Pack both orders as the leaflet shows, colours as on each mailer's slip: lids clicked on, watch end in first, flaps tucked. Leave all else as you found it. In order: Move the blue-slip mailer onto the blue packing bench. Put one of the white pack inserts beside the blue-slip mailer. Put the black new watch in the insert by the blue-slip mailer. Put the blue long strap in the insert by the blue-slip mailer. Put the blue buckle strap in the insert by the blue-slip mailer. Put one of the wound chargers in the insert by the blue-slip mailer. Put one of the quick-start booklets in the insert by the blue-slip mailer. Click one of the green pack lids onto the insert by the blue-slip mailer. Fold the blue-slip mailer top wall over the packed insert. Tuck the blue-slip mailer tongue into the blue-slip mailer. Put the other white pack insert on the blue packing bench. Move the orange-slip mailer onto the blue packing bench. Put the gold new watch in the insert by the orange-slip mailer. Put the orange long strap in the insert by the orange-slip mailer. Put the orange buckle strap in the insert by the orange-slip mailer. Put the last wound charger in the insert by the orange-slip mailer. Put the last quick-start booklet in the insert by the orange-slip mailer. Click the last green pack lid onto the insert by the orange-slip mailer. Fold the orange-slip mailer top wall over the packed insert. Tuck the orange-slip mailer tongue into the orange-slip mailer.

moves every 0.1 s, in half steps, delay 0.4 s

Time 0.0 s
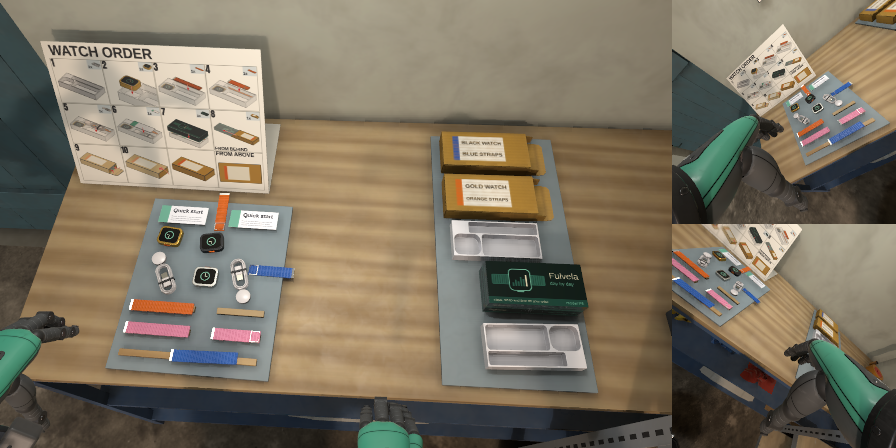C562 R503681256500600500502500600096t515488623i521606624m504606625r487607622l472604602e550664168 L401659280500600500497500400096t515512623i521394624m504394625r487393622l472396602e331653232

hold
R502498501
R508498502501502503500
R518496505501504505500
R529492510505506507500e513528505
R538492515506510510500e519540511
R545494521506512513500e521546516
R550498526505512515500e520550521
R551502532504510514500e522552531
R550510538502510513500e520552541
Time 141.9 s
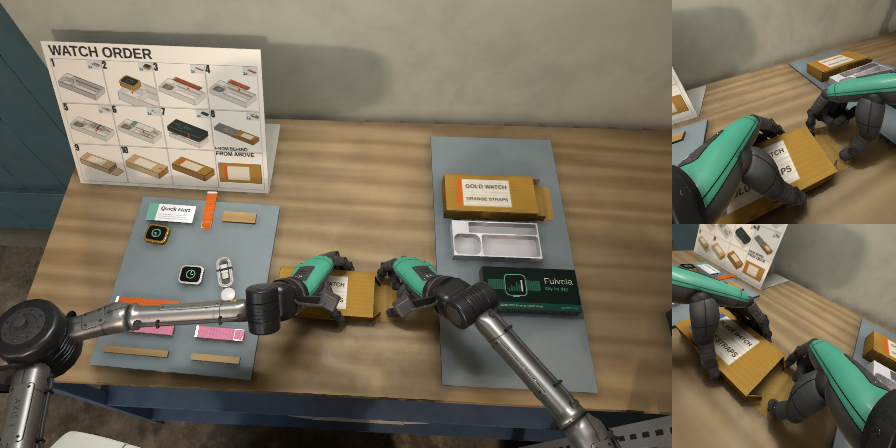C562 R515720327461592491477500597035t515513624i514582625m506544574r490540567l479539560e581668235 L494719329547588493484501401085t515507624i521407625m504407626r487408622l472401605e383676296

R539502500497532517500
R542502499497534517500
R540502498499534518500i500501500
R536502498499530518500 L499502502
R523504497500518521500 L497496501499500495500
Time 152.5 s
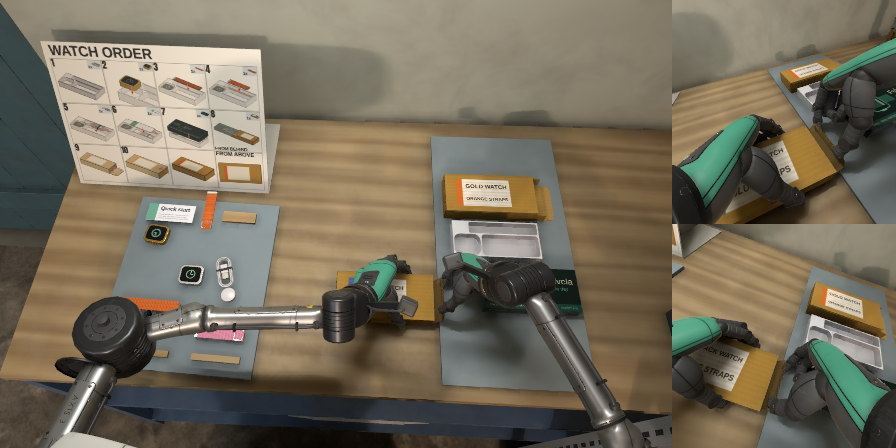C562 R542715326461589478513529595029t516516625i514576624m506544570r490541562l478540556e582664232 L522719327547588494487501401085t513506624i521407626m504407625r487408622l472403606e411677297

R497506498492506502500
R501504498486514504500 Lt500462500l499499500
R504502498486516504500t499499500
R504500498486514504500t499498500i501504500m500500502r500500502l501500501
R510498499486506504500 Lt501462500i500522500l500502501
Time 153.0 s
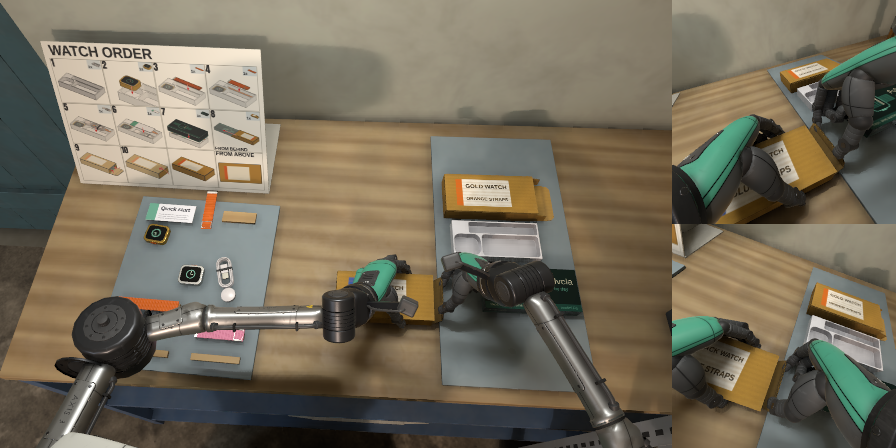C562 R541714326461589478514530595030t516515624i514576625m506543572r490540564l478539558e582664232 L522719327547588495487501401084t514506624i521407626m504407626r487408622l472402606e411677297

R516498500491494504500i502502500
R517502503498480503500
R512506502503474502500i501500501
R507504500502484501500
R503502499
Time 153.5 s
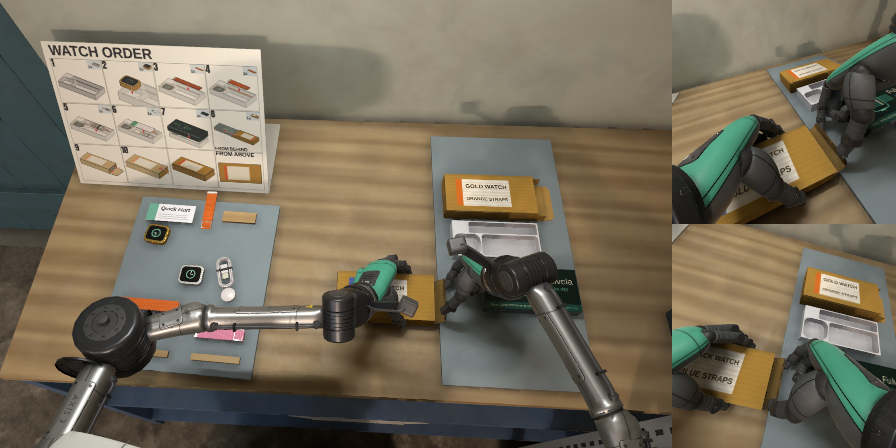C562 R543714325456585471522541588034t515513624i514581625m506543574r490540566l479539559e582665235 L523719327547588494486501401084t515506624i521407626m504407626r487408622l472401605e411677297

hold
hold
R495504501500490500500i499499499
R489506503503482499500
R488506500505494499500
R489506498508512498500
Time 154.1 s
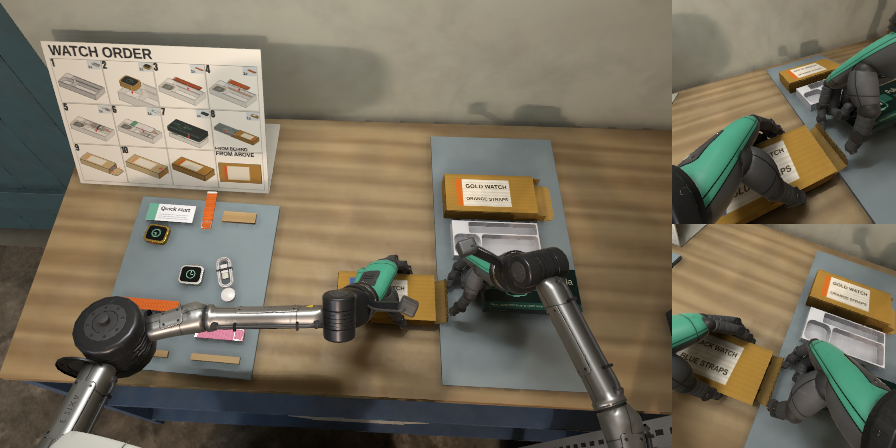C562 R545715325459585466510541591035t515513624i516581626m506544574r490540566l479539559e581665237 L523719327547588494486501401084t515506624i521407626m504407626r488408622l472401605e411677297

Ri501501501
R497500498502504501500
hold
R497500501i501501500
Ri502501500
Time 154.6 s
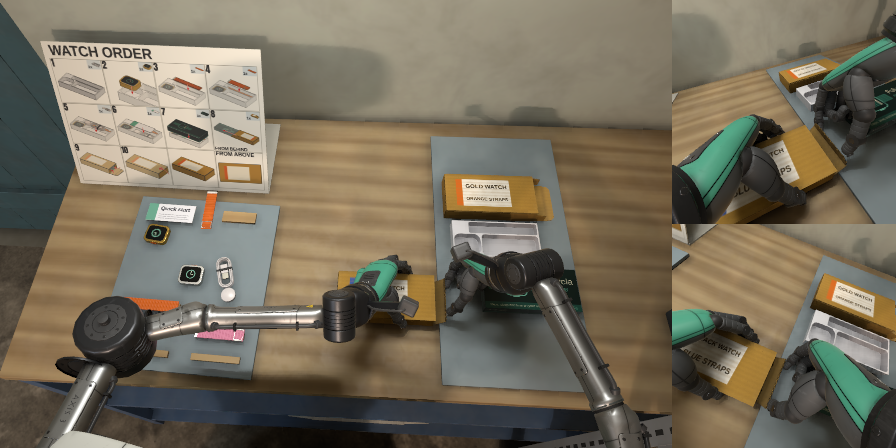C562 R544716325461587469508537593034t515513624i514579625m506544574r490540566l479539559e581665236 L523719327547588494486501401084t515506624i521407626m504407626r488408622l472401605e411677297

R496500500500494500500
R495500501500490500500
R493502500503494499500
R493502500505504499500i501500500 Ll499503501
R496502500507510500500
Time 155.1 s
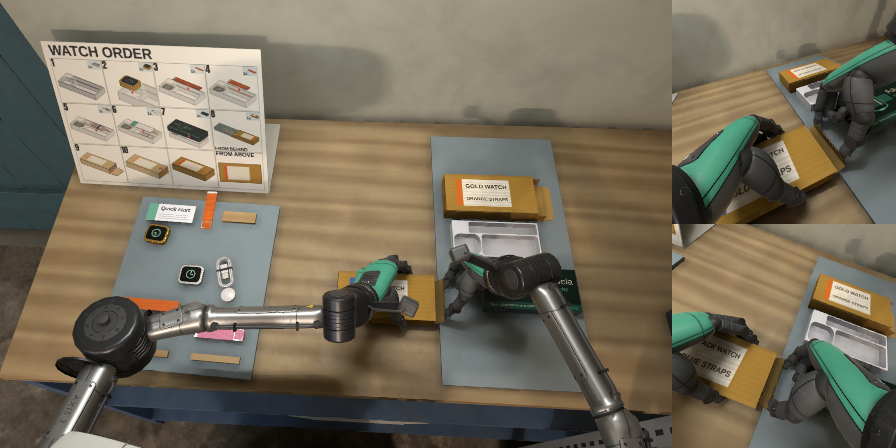C562 R544716325460587470510536593034t515513624i515580625m506544574r490540566l479539559e582665235 L523719327547588494486501401084t515506624i521407626m504407626r488408622l472401605e411677297

R497502498508512498500
R495502497511514497500 Ll499504502
R495504497515514497500
R495504497516512496500t501501500i500501500
R497504498515512495500
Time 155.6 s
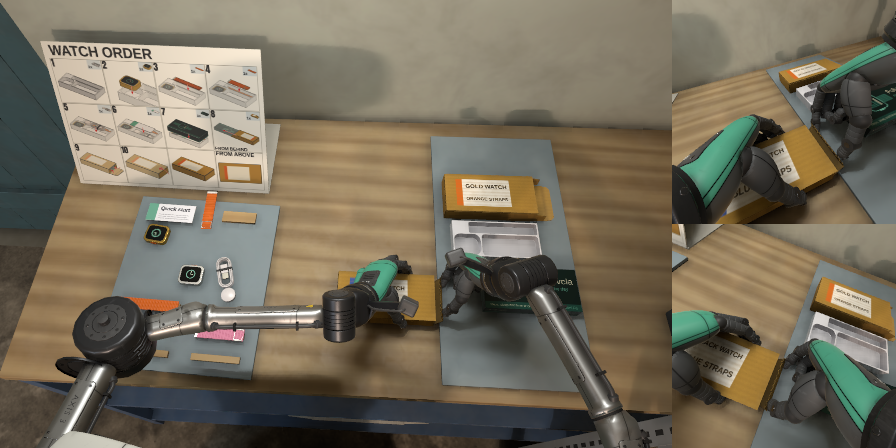C562 R543716326461588473510533594034t515513624i516580625m506544574r490540566l479539559e582665234 L523719327547588494486501401084t516507624i521407626m504407626r488409622l472401605e411677297

R496506500511508497500i499500500
Rt503503501
Rt504504501
Rt505504501
Rt505505501
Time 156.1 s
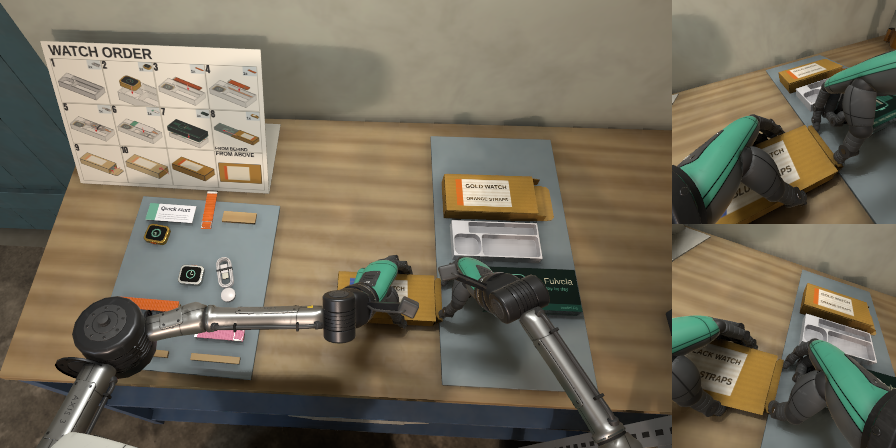C562 R542716325463592488522521595036t513511624i516581625m506544574r490540566l479539559e583663228 L523719327547588494486501401084t515507624i521407626m504408626r488409622l472402606e411677297

R499508497503504499500t506505501
R501504498t506506500
R501504498503506499500t506506500
R500504500501506498500
R499506502501504498500t506506500
R496508502
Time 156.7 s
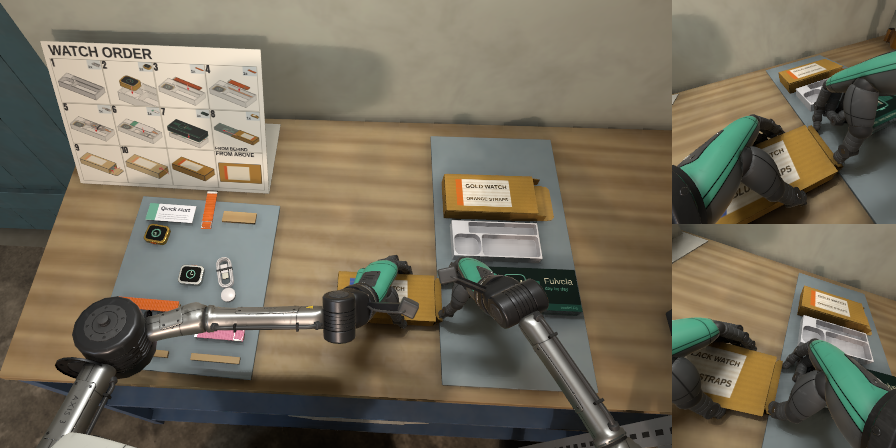C562 R542716325463592491524519595036t513511625i515581625m506544574r490540566l479539559e583663227 L523719327547588495486501401084t515507624i521407626m504408626r488409622l472402606e411677297

R495510501500498500500
R492512502
Rt505507499
hold
Rt506508499
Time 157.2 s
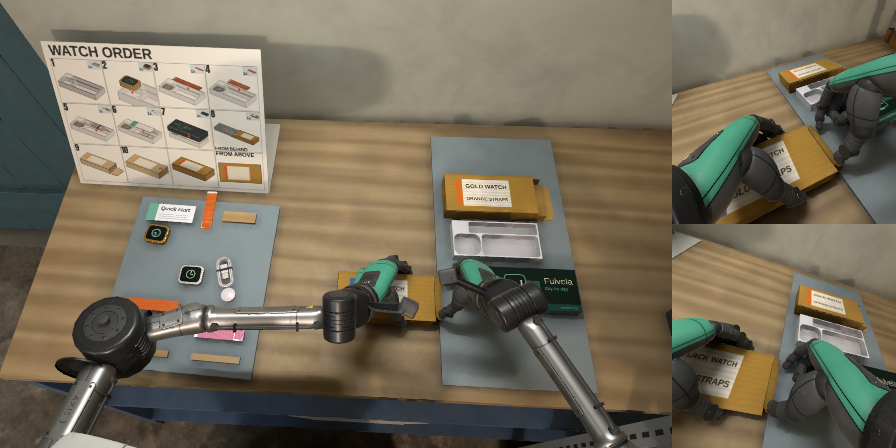C562 R543716325463593492527519595036t515512625i515581625m506544574r490540566l479539559e583663226 L523719327547588494486501401084t515507624i521407626m504408626r488409622l472402606e411677297

Ll499502501
R496510502503500499500
R499510502500496500500t507509500
R501510503497490501500
R500508504497488501500
R501506503500490500500t504509500
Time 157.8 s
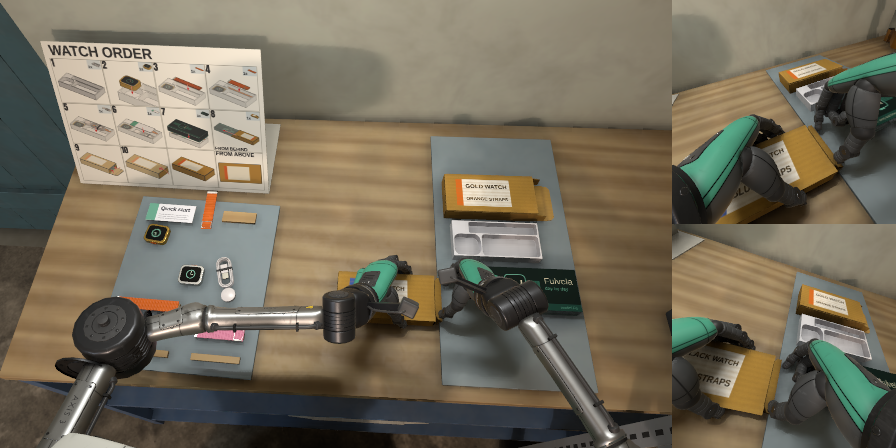C562 R542716325463592491525519595036t514512624i515581625m506544574r490540566l479539559e583663227 L523719327547588495486501401084t515507624i521407626m504407626r488409622l472402606e411677297

R501506503502494501500t503509500
Rt501508500
R497506501503504499500
R496506500504506498500t499507500
R498508499504506498500
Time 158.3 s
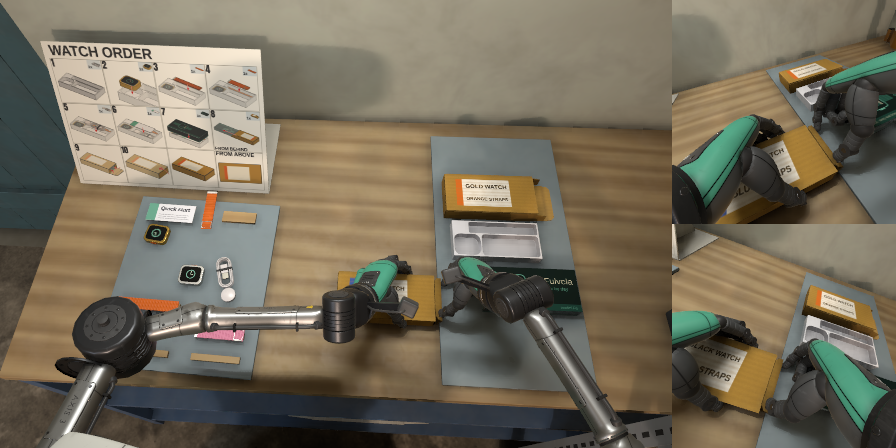C562 R543716325463592486516521596034t519514624i515581625m506544574r490540566l479539559e583664228 L523719327547588494486501401084t515507624i521407626m504407626r488409622l472402606e411677297

Rt500507500
R497510501t500506499
Rt499506499
R499510502500500500500
R501506503490500501500t499506500
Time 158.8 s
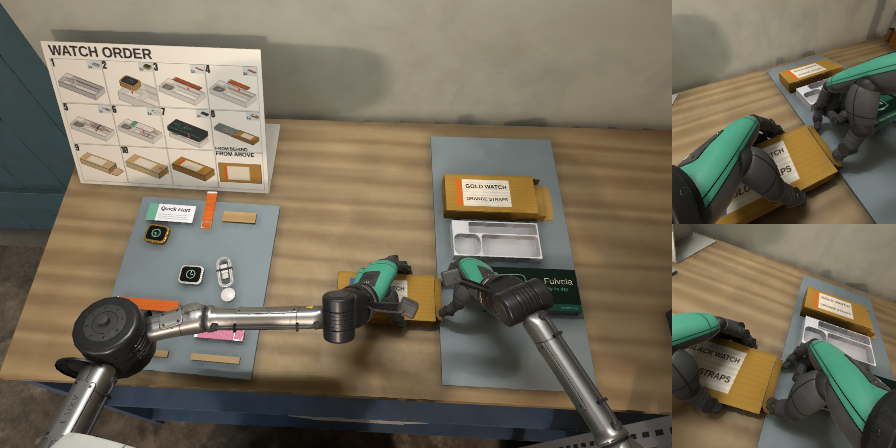C562 R543716325463592489519519596033t517514625i515581625m506544574r490540566l479539559e583663227 L523719327547588494486501401084t515507624i521407626m504407626r488409622l472402606e411677297

R501502503482500503500
R502500504487494502500t500503500
R503502502495490501500
R502500501500492500500t500499500
hold
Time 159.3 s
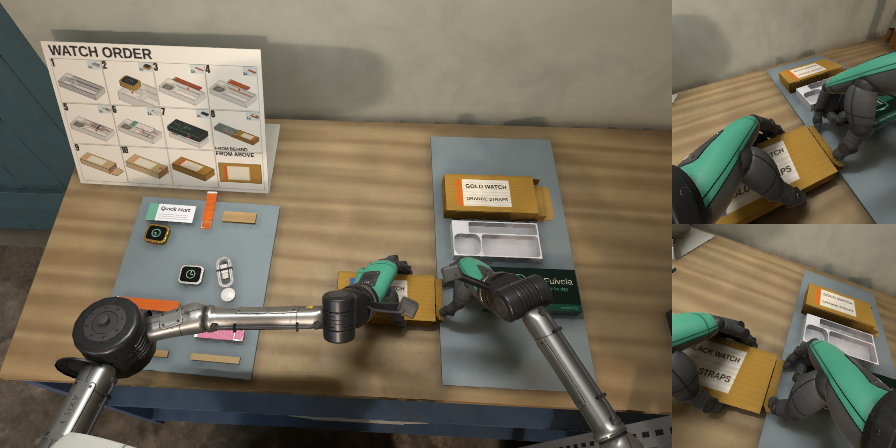C562 R542717325462591484518525595030t515517624i515581625m506544574r490540566l479539559e583664228 L523719327547588494486501401084t515507624i521407626m504408626r488409622l472402606e411677297

R500502500505502499500t501497500
R499504497510504499500t501497500i501499500
R499506497511504497500t501497500
R497506498510506499500t501496500
hold
